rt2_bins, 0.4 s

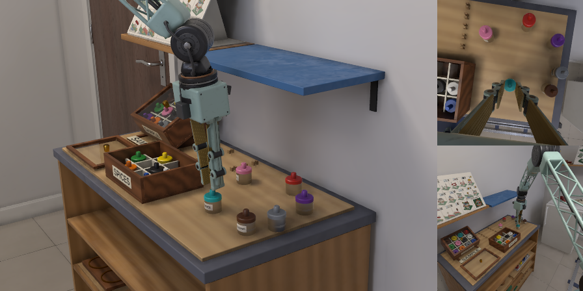R 767 -571 921, 10 0 -99, 1 -100 0, 33. Base. Camera 58 -1771 1480, 49 81 -33, 85 -53 -4

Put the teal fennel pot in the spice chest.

0 128 128 113 128 128 128 208 128 128 128
